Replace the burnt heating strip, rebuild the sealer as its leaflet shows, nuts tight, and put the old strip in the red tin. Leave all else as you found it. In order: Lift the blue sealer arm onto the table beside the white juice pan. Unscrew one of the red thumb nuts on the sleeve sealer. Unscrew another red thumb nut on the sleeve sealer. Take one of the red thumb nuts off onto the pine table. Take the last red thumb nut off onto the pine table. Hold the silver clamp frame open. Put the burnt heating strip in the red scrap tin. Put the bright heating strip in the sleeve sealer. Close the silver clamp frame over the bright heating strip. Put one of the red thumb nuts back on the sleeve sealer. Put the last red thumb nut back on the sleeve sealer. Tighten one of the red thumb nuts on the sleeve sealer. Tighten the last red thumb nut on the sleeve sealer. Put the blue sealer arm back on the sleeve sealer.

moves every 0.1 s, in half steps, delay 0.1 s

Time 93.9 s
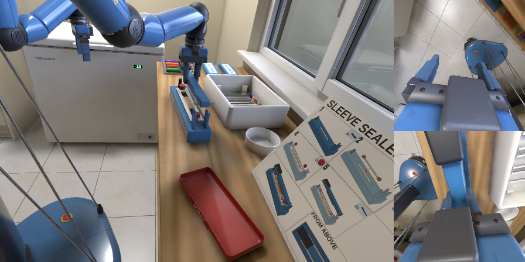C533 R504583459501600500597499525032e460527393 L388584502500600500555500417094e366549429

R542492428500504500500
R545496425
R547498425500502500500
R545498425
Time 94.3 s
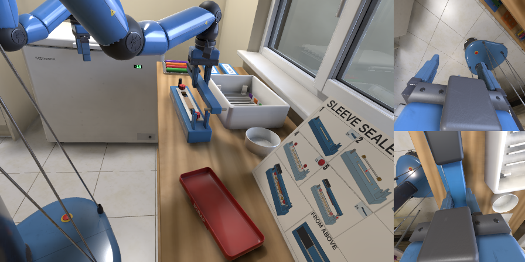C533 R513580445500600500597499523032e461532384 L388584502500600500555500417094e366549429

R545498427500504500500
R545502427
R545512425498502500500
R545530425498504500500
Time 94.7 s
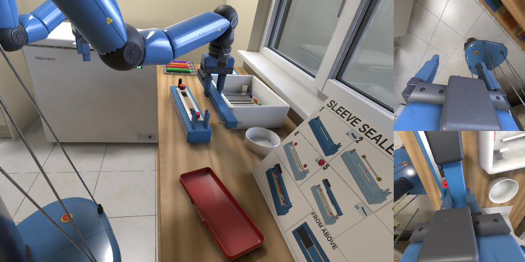C533 R523581428500600501598500521032e464535376 L388584502500600500555500417094e366549429

R545548425
R541560432500502500500
R534566445500502500500
R522568462
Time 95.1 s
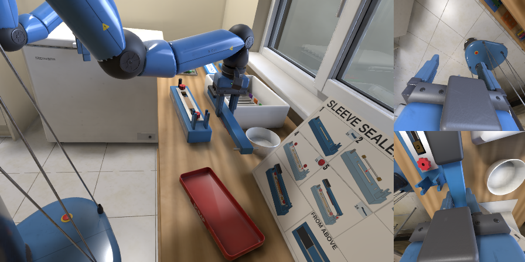C533 R533591412500600500598500519032e466536369 L388584502500600500555500417094e366549429

R511568480
R504564493
R500556500
R498544501
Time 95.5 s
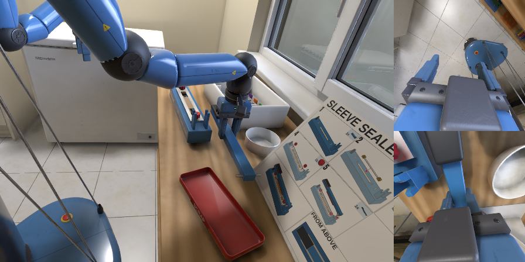C533 R537607406499600500598501519032e468536367 L388584502500600500555500417094e366549429

R500528502
R500514502
hold
R498498500
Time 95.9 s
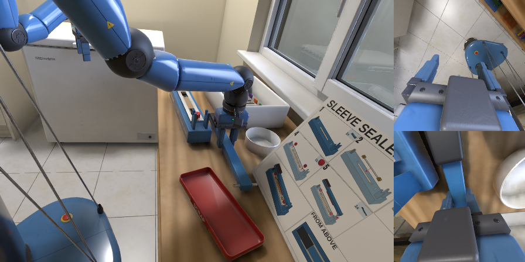C533 R537615406500600500598500519032e470535368 L388584502500600500555500417094e366549429

hold
hold
R500500500500500500518
hold
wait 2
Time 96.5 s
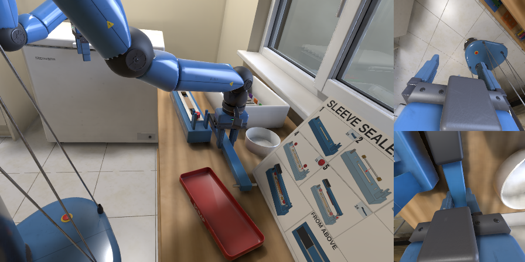C533 R536615406500600500598500519032e470535368 L388584502500600500555500417094e366549429

hold
hold
R498488500 L513500497500510500460
R498464500 L536502494502526499460
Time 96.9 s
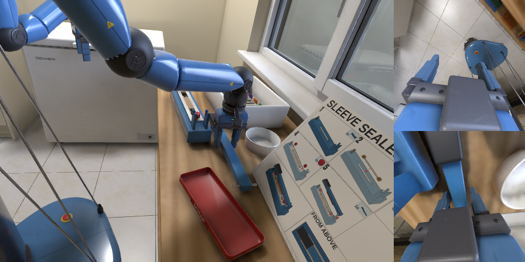C533 R536615406500600500598500519050e470535368 L388584502500600500555500417094e366549429

R497442503500512500484 L564504491502546499460
R492424506500532500500 L590506487500566500500
R485414513500556500500 L606506487498578501460
R479412518500584500500 L612506486498582500469
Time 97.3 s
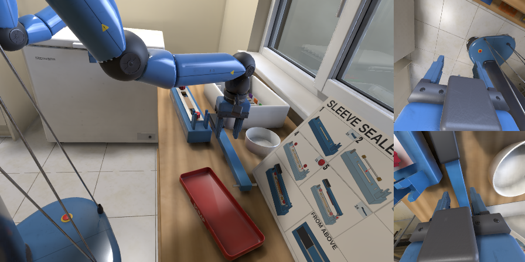C533 R536603407501600500600499508049e467537367 L401585500500600501525501403064e366549432

R476422521500600502500 L612506486499582498500
R472442522500606502500 L611506486499582498500
R472466524500608502500 L613506484500582500500
R472486524501606502500 L613506484500582498500
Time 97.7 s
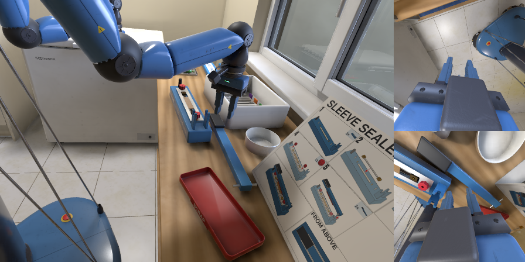C533 R530586412501600500581499441034e464538368 L425587497500600500464500407033e374549440

R474498522502606500500 L613506484499582498500
R474500522500606500500 L612506486499582498500
R474500522500606500500 L612504486500582498500
R472500522500608500500 L613504484500582498500
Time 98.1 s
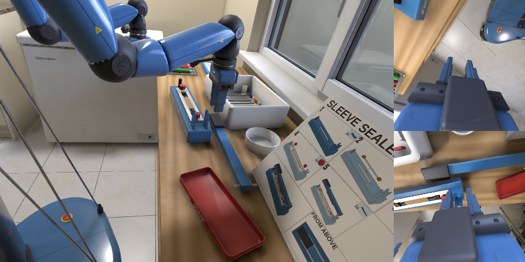C533 R525585417501600500513500401034e461539369 L450588494500600500416499446033e387546448

R472500522502608500500 L613506484500582498500
R474500522502606500500 L612506486500582498500
R474500521500606500500 L611504486500580498500
R472498522500606500500 L608504487500578498500
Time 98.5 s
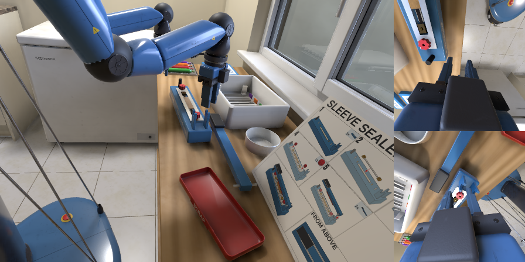C533 R519585422501600500437500422034e458539370 L475590490499600500400499505033e405539453

R474502522502604500500 L589508489500566498500
R474506522502602500500 L562510492500546498500
R477520517500586500500 L533514498500526498500
R485540513500558500500 L513514499
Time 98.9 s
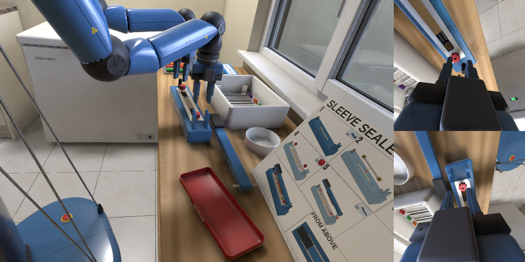C533 R513586427500600500400500490034e456540372 L494592488499600500414499551033e421528456

R492546506500530500500 L500512500
R498532501502512500500
R500516500 L500502500
hold
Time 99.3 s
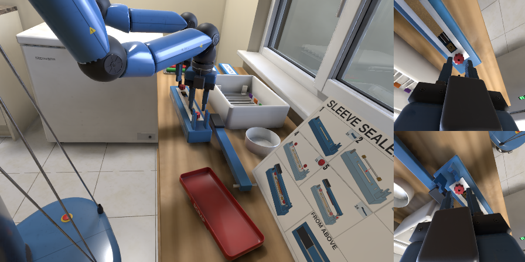C533 R511594428500600500402500519034e455540372 L495595488500600500416500555033e422527456

hold
hold
hold
R500514500 L500514500
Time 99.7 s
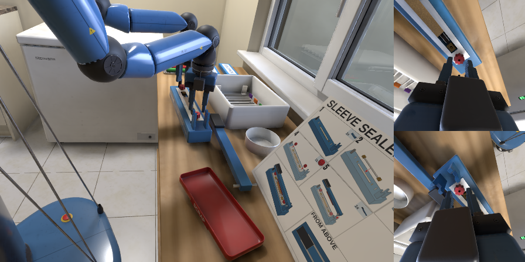C533 R511594428500600500402500519034e455540371 L495595487500600500416500554033e422527456

R500530500 L500528500
R500532498 L500530500
R500526498 L500524500498500500500
R498514500 L500514500
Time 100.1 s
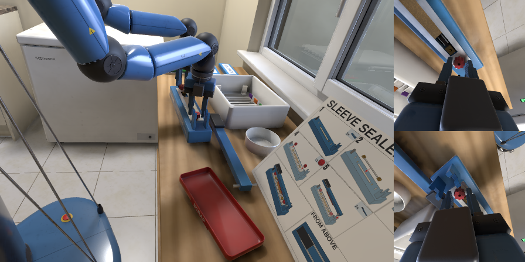C533 R511600428500600500402500519034e455540371 L496600488500600500416500554033e423526457

hold
R498500500
R500500500498500500466 L499500498500500500467
hold
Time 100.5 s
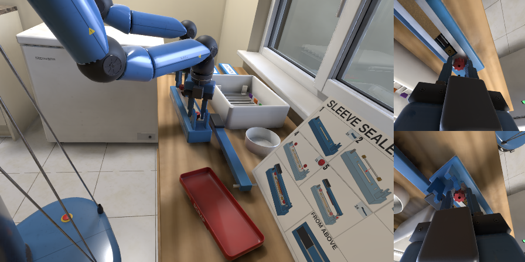C533 R511601428500600500402500519034e455540371 L496601488500600499416501554033e424526457

L500500500
hold
hold
hold
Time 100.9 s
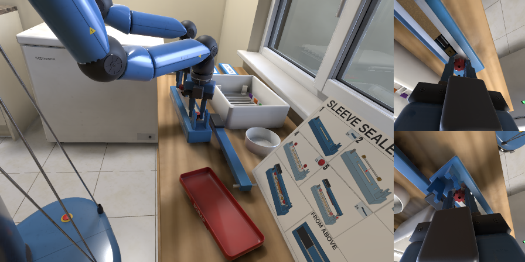C533 R511601428500600500402500519027e455540372 L496601487500600499416501554026e423526457

R500498500500492500500 L500498500502494500500
R500498500500454500500 L500498500500454500500
R500498500500412500500 L500498500500412500500
R500498500500392500500 L500498500500394502500
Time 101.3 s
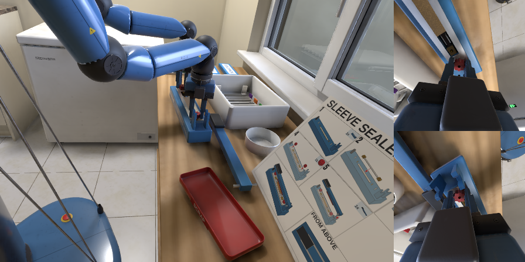C533 R511601428500600500400500495027e455540372 L495601487500600499406501533026e423526457

R500498500500390500500 L500498500500390502500
R500498500500390500500 L500498500500390502500
R500498500500390500500 L500498500500390502500
R500498500500390500500 L500498500500390502500
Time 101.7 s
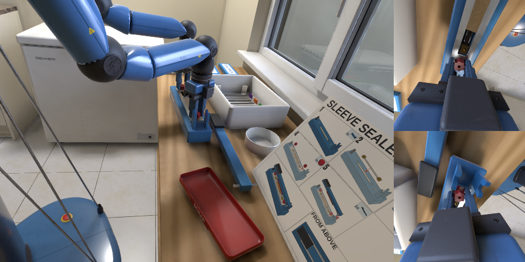C533 R511601428501600500437500422027e455540371 L495601487501600500412500453026e423526457

R500498500500390500500 L500498500500390502500
R500498500500390500500 L500498500500390502500
R500498500498390500500 L500498500498390501500
R500498500498390500500 L502498500498390501500
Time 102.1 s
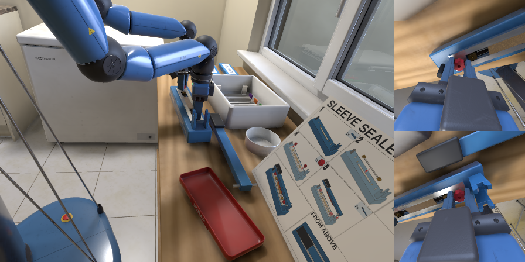C533 R511601428500600500515500401027e455540371 L495601487501600500476500403026e423526457

R500498500498390500500 L502498500498390501500
R500498500498390500500 L502498500498390500500
R500498500498390500500 L502498500498390500500
R500498500498392500500 L502498500498390500500
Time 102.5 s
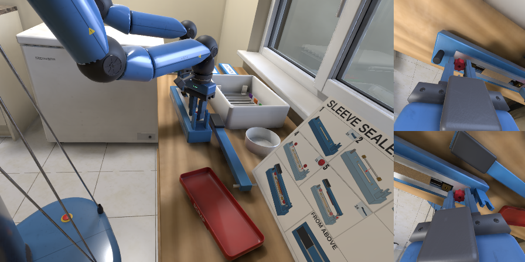C533 R511601428500600501584500445027e455540371 L495601487500600500556500417026e423526457

R500498500498390500500 L502498500498390500500
R500498500498390500500 L502498500498390500500
R500498500498390500500 L501498502498390500500
R500498500500390500500 L501496502500390500500
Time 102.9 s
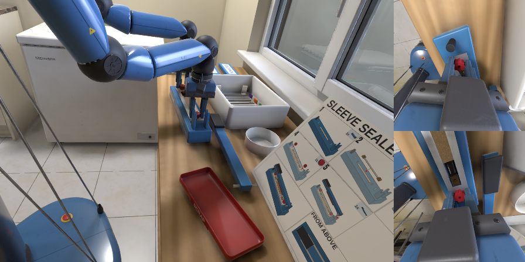C533 R511601428500600500597500525027e455540371 L495601487500600500599500486026e424526457

R500496500500390500500 L501496502500390500500
R500496500500390500500 L502496500500390500500
R500496500500390500500 L501496502500390500500
R500496500500390500500 L500496502500390500500
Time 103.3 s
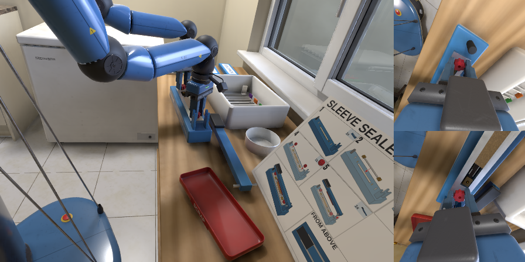C533 R511601428500600500547500588027e455540371 L495601487500600500577500564026e424526457

R500496500500390500500 L500496502500390500500
R500496500500390500500 L500496502500390500500
R500496500500398500500 L500496500500398500500
R500496500500436500500 L500496500500436500500
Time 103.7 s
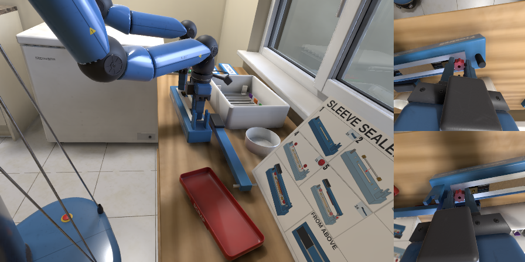C533 R511601428500600500466500594027e455540371 L496601487500600500505500600026e423526457

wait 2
R500496500500500500500 L500496500500500500500
hold
R500496500500500500510 L500496502500500500510
R500496500500500500506 L500496502500500500507
hold
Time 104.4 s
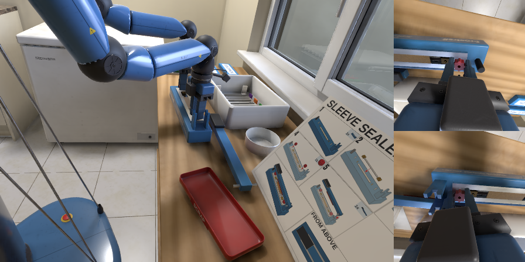C533 R511601428500600500450500586027e455540371 L496601487500600500486500599026e423526457

hold
R499500498500508500500 L499502498500508500500
R499502498500546500500 L500502498500546500500
R498502500500588500500 L500500498500588500500
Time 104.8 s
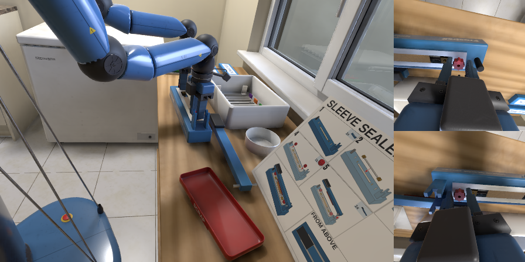C533 R511601428500600500452500587033e455540371 L496601488500600500489500599033e423526457

R498500500500606500500 L500498500500606500500
R498500500500608500500 L498500500500610500500
R500500500500610500500 L498500500500610500500
R500500500500610500500 L498500500500610500500
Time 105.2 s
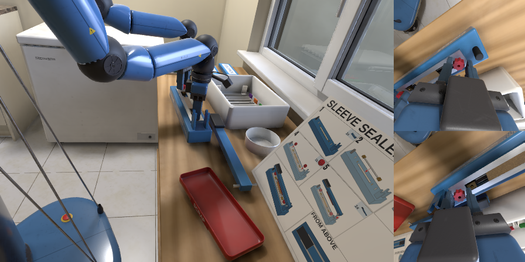C533 R511601428500600500523500597033e455540371 L496601487500600500559500581033e424526457

R500498500500610500500 L500500500500610500500
R500498500500610500500 L500500500500610500500
R500500500500610500500 L500498500500610500500
R498500500500610500500 L500498500500610500500
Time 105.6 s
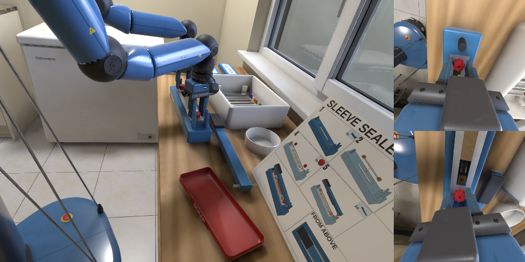C533 R511601428500600500588500548033e455540371 L496601487500600500599500511033e424525457

R498500500500610500500 L500500500500610500500
R500500500500610500500 L500500500500610500500
R500500500500610500500 L500498500500610500500
R500498500500610500500 L500498500500610500500
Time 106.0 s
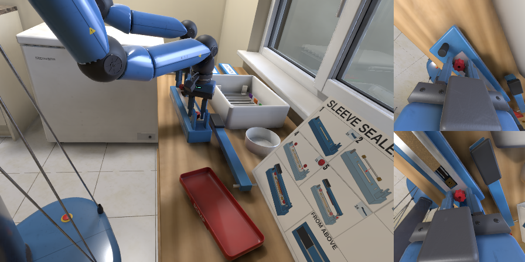C533 R511601428500600500594500467033e455540372 L496601487500600500575500433033e424525457

R500498500500610500500 L500500500500610498500
R500500500500610500500 L498500500500610498500
R499500498500610500500 L498500500500608500500
R500498500500610498500 L500500500500608500500
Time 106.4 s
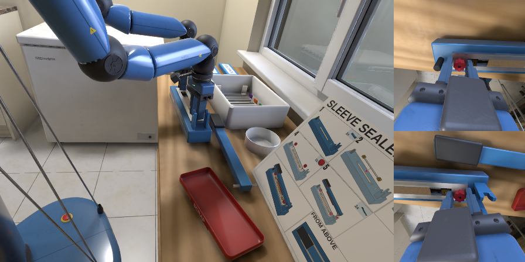C533 R511601428500600500539500408033e455540372 L496601488501600500500500400033e423526457

R500500500500610498500 L500500500500610500500
R500500500500608500500 L500500500500610500500
R498500500502610500500 L500498500500610500500
R500500500502610500500 L500498498500610498500
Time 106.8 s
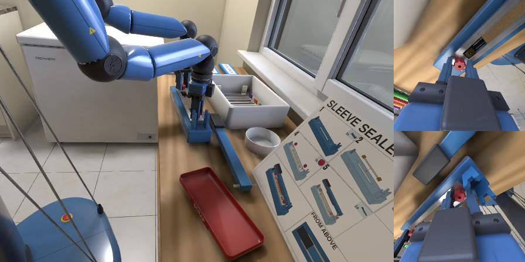C533 R511601428500600499458500409033e455540372 L496601488500600499426499432033e424525457

R500500498500610500500 L500498498500610498500
R500498500500602500500 L498500500500602500500
R498498500500564500500 L498500500500564500500
L500500500
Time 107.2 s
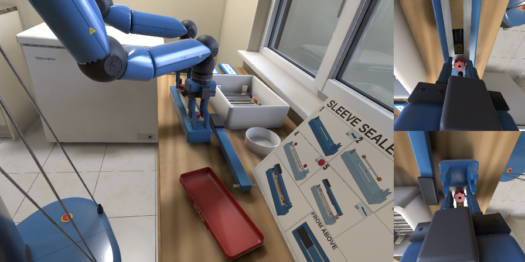C533 R511601428500600500405500468033e455540371 L496601487500600499400500507033e424525457

R500500500
R500500500500500500467 L500498500502500500467
hold
L500500500500500500500
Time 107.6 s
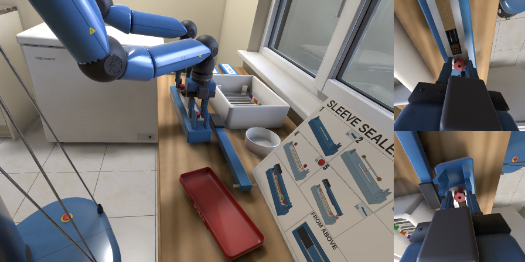C533 R511601428500600500402500478033e455540371 L496601487500600500401500517033e424525457

hold
L500500500
hold
R500500500500492500500 L500500500500492500500
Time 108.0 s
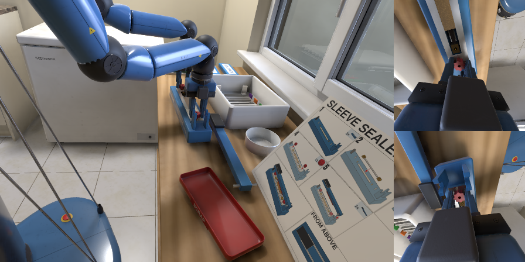C533 R511601428500600500402500478026e455540371 L496601487500600500401500517027e424525457

R500500500500454500500 L500500500500454500500
R500500500500412500500 L500500500500412500500
R500500500500394500500 L500500500500394500500
R500500500500390500500 L500500500500390500500
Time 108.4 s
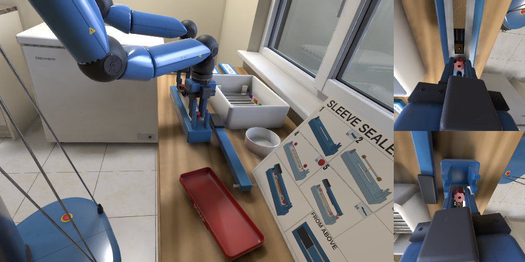C533 R511601428500600500416500446026e455540371 L495601487500600500402500482027e424525457

R500500500500390500500 L502500500500390500500
R500500500500390500500 L502500500500390500500
R500498500500390500500 L502500500500390500500
R500498500500390500500 L502500500500390500500
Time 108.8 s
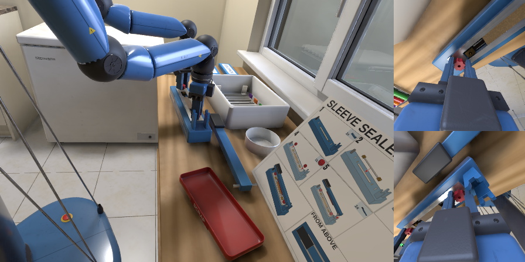C533 R511601428500600500483500401026e455540372 L495601487500600500447500415027e424526457

R500498500500390500500 L502500500500390500500
R500498500500390500500 L502500500500390500500
R500498500500390500500 L502500500500390500500
R500498500500390500500 L501498502500390500500
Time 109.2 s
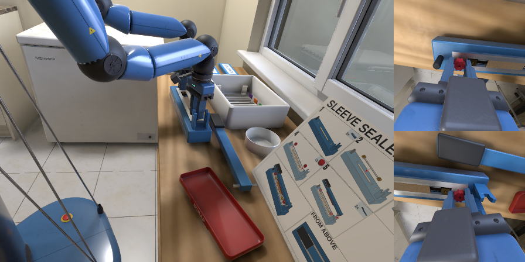C533 R511601428500600500562500421026e455540371 L495601487500600500527500404027e423526457

R500498500500390500500 L501498502500390500500
R500498500500390500500 L501498502500390500500
R500498500500390500500 L501498502500390500500
R500498500500390500500 L501498502500390500500
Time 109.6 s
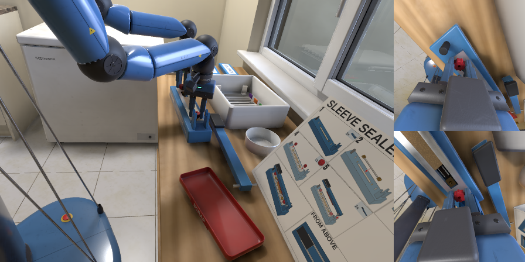C533 R511601428500600500600500493026e455540371 L495601487500600500590500456027e423526457

R500498500500390500500 L501498502500390500500
R500498500500390500500 L501498502500390500500
R500498500500390500500 L501498502500390500500
R500498500500390500500 L500498502500390500500
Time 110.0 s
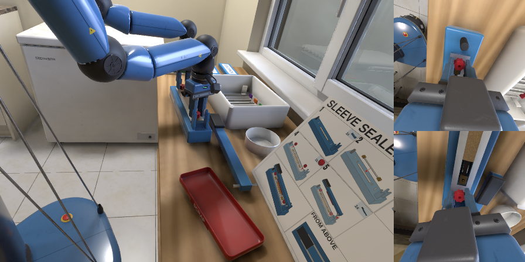C533 R511601428500600500572500570026e455540371 L496601487500600500593500537027e423526457

R500498500500390500500 L500498502498390500500
R500498500500390500500 L500498502498390500500
R500498500500390500500 L500498502500390502500
R500498500500398500500 L500498502500396502500
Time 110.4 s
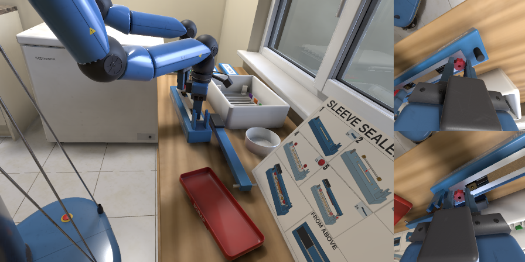C533 R511601428500600500497500600026e455540371 L496601487501600500535500594027e423526457

R500498500500436500500 L500498502500436500500
L500498502500478500500
R500498500500496500500
hold
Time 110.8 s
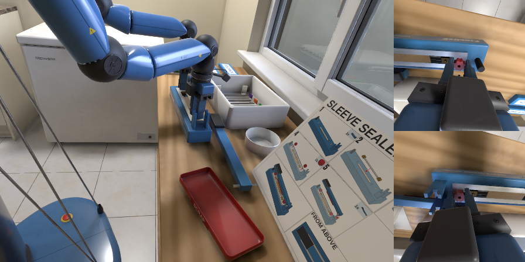C533 R511601428500600500450500586026e455540371 L496601487500600500486500599027e423526457

hold
hold
hold
R500498500500500500510 L500498502500500500510
R500498500500500500507 L500498502500500500506
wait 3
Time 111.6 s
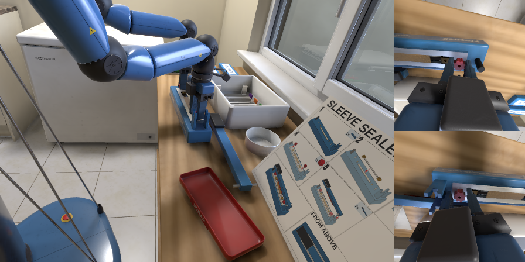C533 R511601428500600500449500586036e455540371 L496601487500600500486500599027e423526457

hold
R500500500500526500500 L499500498500526500500
R500500500500570500500 L499500498500570500500
R498498500500600500500 L500500498500600500500
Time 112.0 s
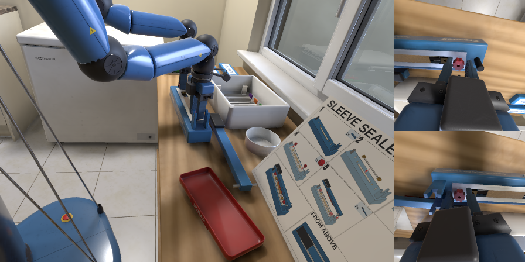C533 R511601428500600500456500590033e455540372 L496601488500600500493500600033e423526457

R498498500500608500500 L500498500500610500500
R500500500500610500500 L500498500500610500500
R500500500500610500500 L500500500500610500500
R500500500500610500500 L500500500500610500500
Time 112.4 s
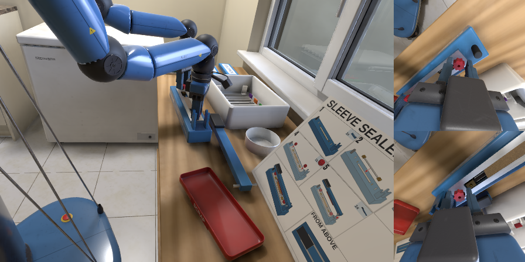C533 R511601428500600500533500594033e455540371 L496601487500600500567500575033e423526457

R500500498500610500500 L500500500500610500500
R500500498500610500500 L498500500500610500500
R498500500500610500500 L498500500500610500500
R498500500500610500500 L500500500500610500500
